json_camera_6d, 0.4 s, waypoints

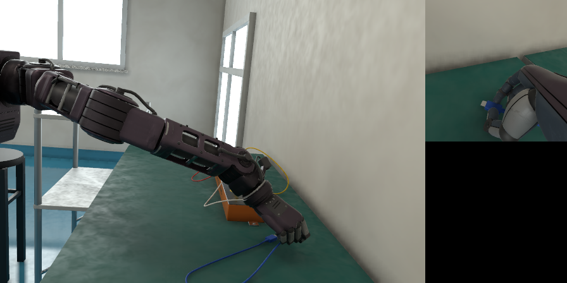R 168 206 803, 27 82 51, 70 20 -68, 3, tips 14 27 91, 15 48 92, 6 37 53, -8 35 48, -18 35 43. Base. Camera 376, 9 -98 -20
{"arm": {"position": [0.168, 0.206, 0.803], "rotation": [0.661, -0.540, 0.521, 0.702, 0.198, -0.685], "gripper": 0.003, "thumb": [0.014, 0.027, 0.091], "index": [0.015, 0.048, 0.092], "middle": [0.006, 0.037, 0.053], "ring": [-0.008, 0.035, 0.048], "little": [-0.018, 0.035, 0.043]}, "base": [0.000, 0.000, 0.000]}

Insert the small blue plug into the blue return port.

{"arm": {"position": [0.119, 0.136, 0.795], "rotation": [0.710, -0.287, 0.643, 0.701, 0.199, -0.685], "gripper": 0.000, "thumb": [0.019, 0.051, 0.074], "index": [0.021, 0.026, 0.074], "middle": [0.006, 0.038, 0.052], "ring": [-0.009, 0.036, 0.047], "little": [-0.018, 0.035, 0.043]}, "base": [0.000, 0.000, 0.000]}
